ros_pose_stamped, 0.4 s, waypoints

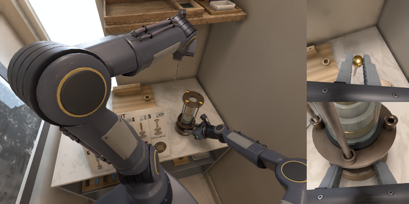R 454 287 767, -8 71 -70, 99 12 0, 50. L 423 437 1210, 55 47 -70, 65 -76 0, 17. Base. Head 54 50. Camera 17 63 1541, 38 52 -77, 81 -59 0
right_pose: {position: {x: 0.4540, y: 0.2875, z: 0.7675}, orientation: {x: -0.613, y: -0.688, z: -0.258, w: 0.289}}
right_gripper: {position: 0.0501}
left_pose: {position: {x: 0.4233, y: 0.4375, z: 1.2101}, orientation: {x: -0.864, y: -0.318, z: -0.366, w: 0.135}}
left_gripper: {position: 0.0170}
base: {forward: 0.0000, left: 0.0000, turn_left: 0.000}
head: {pan: 0.940, tilt: 0.872}

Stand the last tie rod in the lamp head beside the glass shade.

right_pose: {position: {x: 0.4526, y: 0.2864, z: 0.7597}, orientation: {x: -0.614, y: -0.691, z: -0.254, w: 0.285}}
left_pose: {position: {x: 0.4801, y: 0.3777, z: 1.2663}, orientation: {x: -0.884, y: -0.255, z: -0.377, w: 0.106}}
left_gripper: {position: 0.0149}
head: {pan: 0.937, tilt: 0.872}
